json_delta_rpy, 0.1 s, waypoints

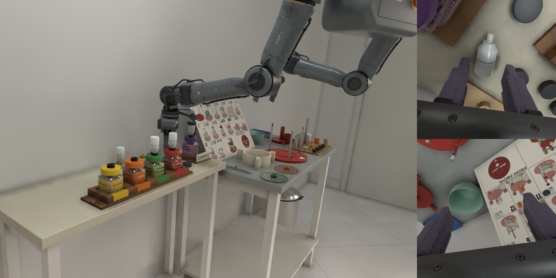R 546 -85 1051, 28 0 -96, 0 100 0, 94. L 449 457 871, 0 0 -100, -80 60 0, 44. Base. Camera -638 964 1220, 82 -52 -24, -52 -85 7

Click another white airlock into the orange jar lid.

{"right": {"position": {"x": -0.2, "y": -0.4, "z": -0.2}, "rotation": {"roll": 0.2, "pitch": 0.2, "yaw": 0.0}}, "left": {"position": {"x": 1.3, "y": -0.8, "z": -23.9}, "rotation": {"roll": 0.0, "pitch": 0.0, "yaw": 0.3}}, "base": {"forward": -0.3, "left": 0.0, "turn_left": 0.0}}
